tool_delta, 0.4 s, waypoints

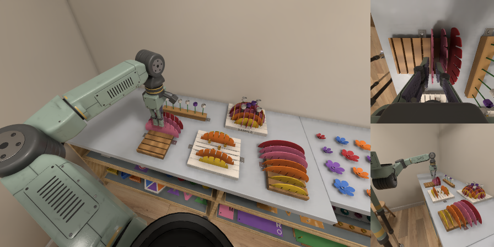R -109 426 456, 0 100 0, 30 0 95, 14. Base. Camera 514, 0 70 72, 100 0 0

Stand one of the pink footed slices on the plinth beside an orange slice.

R500500500500500500486 B500500500
